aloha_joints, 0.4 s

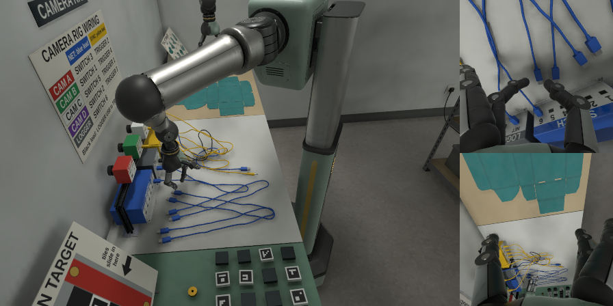R joints 124 45 -124 107 -75 20 -57, 516 -276 337, 0 1 -100, -91 -42 0, 126, tips 0 -76 145, 23 102 129, 0 74 147, -23 102 129. L joints 83 73 -124 120 -54 -21 36, 335 366 65, 1 0 -100, 9 100 0, 23, tips 0 22 145, 23 -99 132, 0 -20 146, -23 -103 129. Torso joints 813. Base. Camera -209 936 791, 38 -69 -62, -90 -44 -5
[1.453, 1.269, -2.161, 2.097, -0.944, -0.368, 0.631, 0.19, 0.000, 0.022, 0.145, 0.023, -0.099, 0.132, 0.000, -0.020, 0.146, -0.023, -0.103, 0.129, 2.171, 0.784, -2.168, 1.864, -1.303, 0.356, -1.000, 1.00, 0.000, -0.076, 0.145, 0.023, 0.102, 0.129, 0.000, 0.074, 0.147, -0.023, 0.102, 0.129, 0.813, 0.000, 0.000, 0.000]

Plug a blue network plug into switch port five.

[1.336, 1.224, -2.120, 2.017, -0.878, -0.388, 0.583, 0.19, 0.000, 0.021, 0.144, 0.023, -0.102, 0.129, 0.000, -0.020, 0.146, -0.023, -0.103, 0.129, 2.172, 0.784, -2.168, 1.865, -1.304, 0.357, -1.000, 1.00, 0.000, -0.076, 0.145, 0.023, 0.103, 0.129, 0.000, 0.074, 0.147, -0.023, 0.103, 0.129, 0.812, 0.000, 0.000, 0.000]
